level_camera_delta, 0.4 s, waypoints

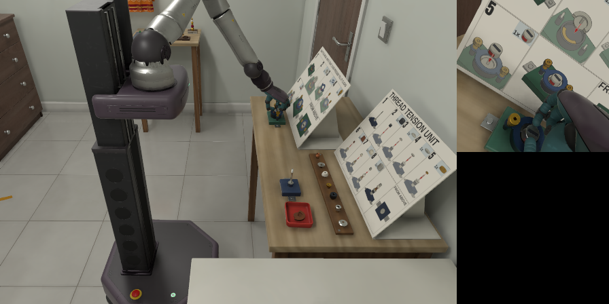R 216 705 1334, 0 100 8, 100 0 -2, 9, tips 18 29 107, 18 62 108, 7 45 63, -10 43 56, -22 42 51. Base. Camera 1563, 1 57 82, 100 -1 0

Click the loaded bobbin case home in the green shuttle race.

R501499499500500500499t499499500i499501500m500499500r500500500l500500500 B500500500
